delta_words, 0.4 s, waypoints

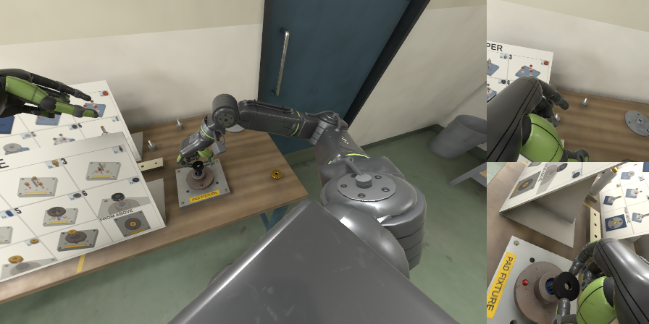R -149 428 328, -1 100 0, -100 -1 -10, 20, tips 17 22 107, 17 70 108, 7 44 64, -10 42 57, -22 41 52. L -325 185 304, 57 68 46, 63 0 -78, 40, tips 15 -9 124, 15 -85 125, 6 -43 74, -10 -40 66, -22 -39 59. Base. Head -39 51. Camera 1421, 0 78 63, 100 0 0

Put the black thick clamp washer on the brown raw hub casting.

R right 1 near 15 tipnear 1 ccw 4 close 15t500503499i500496498m500500500r500500501l500500500 L right 0t500499500m500499499r500500500l501500499 B500500500 E501500
